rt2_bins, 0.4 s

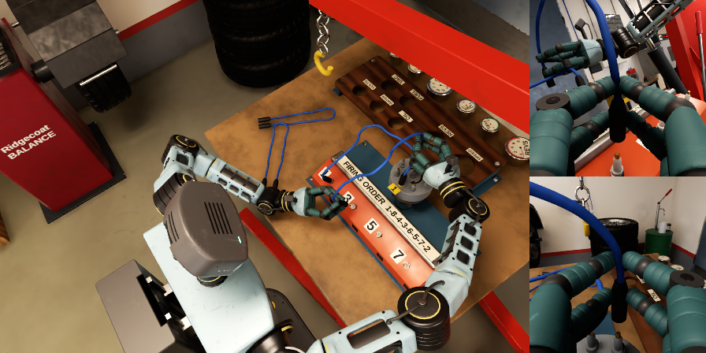R 671 30 270, 27 96 -1, 96 -27 0, 3, tips 18 -8 132, 19 11 132, -19 14 130, -19 -10 130. L 427 65 162, 60 -71 36, -61 -70 -36, 0, tips 18 6 131, 19 -6 130, -19 -12 130, -19 13 131. Base. Camera 81 -326 1215, 19 48 -86, 83 -55 -12

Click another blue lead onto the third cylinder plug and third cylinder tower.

0 131 122 130 128 128 128 255 128 128 128 128 128 128 128 128 128 128 128 128 128 128 128 128 128 128 255 128 128 128 128 128 128 128 128 128 128 128 128 128 128 128
